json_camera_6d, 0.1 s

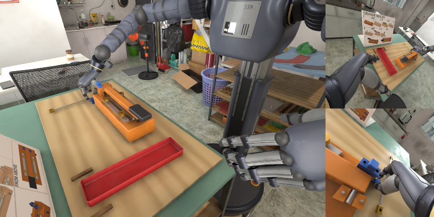R -347 -50 851, 3 84 54, -78 35 -52, 5, tips 16 33 124, 16 59 126, 7 45 62, -10 43 56, -22 42 51. L 153 37 278, -17 5 98, 92 -36 18, 96, tips 15 12 123, 21 -106 124, 4 -106 125, -13 -107 122, -28 -104 102. Base. Camera 441, -3 -84 -54
{"right": {"position": [-0.347, -0.050, 0.851], "rotation": [0.625, 0.403, -0.669, -0.780, 0.354, -0.516], "gripper": 0.005, "thumb": [0.016, 0.033, 0.124], "index": [0.016, 0.059, 0.126], "middle": [0.007, 0.045, 0.062], "ring": [-0.010, 0.043, 0.056], "little": [-0.022, 0.042, 0.051]}, "left": {"position": [0.153, 0.037, 0.278], "rotation": [-0.365, -0.931, -0.017, 0.915, -0.362, 0.177], "gripper": 0.096, "thumb": [0.015, 0.012, 0.123], "index": [0.021, -0.106, 0.124], "middle": [0.004, -0.106, 0.125], "ring": [-0.013, -0.107, 0.122], "little": [-0.028, -0.104, 0.102]}, "base": [0.000, 0.000, 0.000]}

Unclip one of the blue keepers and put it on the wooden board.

{"right": {"position": [-0.347, -0.050, 0.851], "rotation": [0.625, 0.403, -0.669, -0.780, 0.354, -0.515], "gripper": 0.009, "thumb": [0.016, 0.030, 0.124], "index": [0.016, 0.063, 0.126], "middle": [0.006, 0.045, 0.062], "ring": [-0.010, 0.044, 0.056], "little": [-0.022, 0.042, 0.051]}, "left": {"position": [0.153, 0.037, 0.278], "rotation": [-0.365, -0.931, -0.017, 0.915, -0.362, 0.177], "gripper": 0.096, "thumb": [0.015, 0.012, 0.123], "index": [0.021, -0.106, 0.124], "middle": [0.004, -0.106, 0.125], "ring": [-0.013, -0.107, 0.122], "little": [-0.028, -0.104, 0.102]}, "base": [0.000, 0.000, 0.000]}
